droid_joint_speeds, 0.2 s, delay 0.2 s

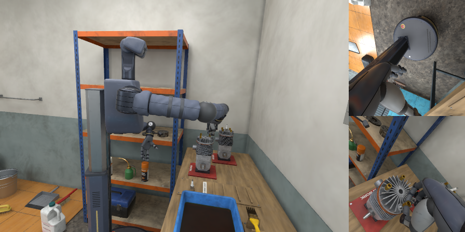R joints 84 14 -90 67 110 -58 -45, 580 55 279, 0 0 -100, 0 100 0, 2, tips 18 34 106, 19 57 109, 6 45 63, -10 43 56, -22 42 50. L joints -39 14 9 136 54 -102 136, 199 149 119, 26 -88 -40, 57 -20 80, 96, tips 15 12 123, 21 -106 124, 4 -106 125, -13 -107 122, -28 -104 102. Torso joints 827. Base. Camera 116 -969 602, 20 96 -18, 98 -19 5

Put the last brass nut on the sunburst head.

[-0.08, -0.03, -0.01, -0.05, -0.04, 0.04, -0.04, 1.00, 0.000, 0.000, 0.000, 0.000, 0.000, 0.000, 0.000, 0.000, 0.000, 0.000, 0.000, 0.000, 0.000, 0.000, 0.000, 0.00, 0.00, 0.00, 0.00, 0.00, 0.00, 0.00, 0.00, 0.000, 0.000, 0.000, 0.000, 0.000, 0.000, 0.000, 0.000, 0.000, 0.000, 0.000, 0.000, 0.000, 0.000, 0.000, 0.000, 0.000, 0.000, 0.00]
